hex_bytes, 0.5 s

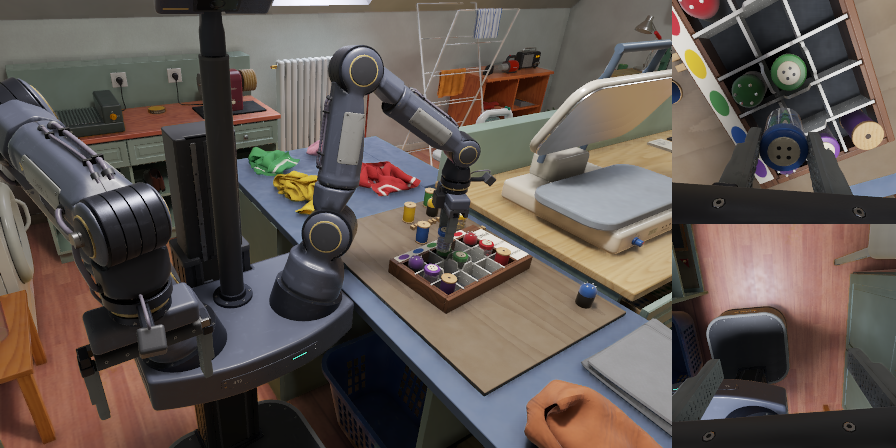R -195 461 402, 0 100 0, -84 0 -55, 110. L 303 603 1032, 0 100 1, 12 1 -99, 39. Base. Camera 1598, 2 50 87, 100 -4 0

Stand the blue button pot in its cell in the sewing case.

80580180280080080000083F93F8BB800800800B50800800800
